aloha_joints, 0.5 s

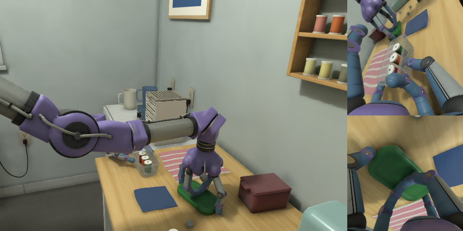R joints 43 19 44 52 -108 -62, 692 -465 25, 1 7 -100, 12 99 7, 162, tips 0 -98 178, 7 0 167, 0 84 183, -7 0 167. L joints 38 -12 28 91 -82 8, 656 -151 37, 6 -95 -31, -100 -8 4, 90, tips 0 12 179, 115 0 177, 0 -98 179, 26 0 113. Camera 71 -906 576, 69 64 -34, 69 -72 6
[0.671, -0.213, 0.495, 1.594, -1.437, 0.145, 0.46, 0.000, 0.012, 0.179, 0.115, 0.000, 0.177, 0.000, -0.098, 0.179, 0.026, 0.000, 0.113, 0.751, 0.336, 0.768, 0.914, -1.883, -1.090, 0.83, 0.000, -0.098, 0.178, 0.007, 0.000, 0.167, 0.000, 0.084, 0.183, -0.007, 0.000, 0.167]

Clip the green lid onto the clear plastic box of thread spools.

[0.671, -0.213, 0.494, 1.594, -1.437, 0.144, 0.38, 0.000, 0.013, 0.179, 0.115, 0.000, 0.177, 0.000, -0.080, 0.181, 0.026, 0.000, 0.113, 0.751, 0.336, 0.767, 0.915, -1.883, -1.090, 0.73, 0.000, -0.088, 0.180, -0.004, 0.000, 0.159, 0.000, 0.078, 0.183, 0.004, 0.000, 0.159]
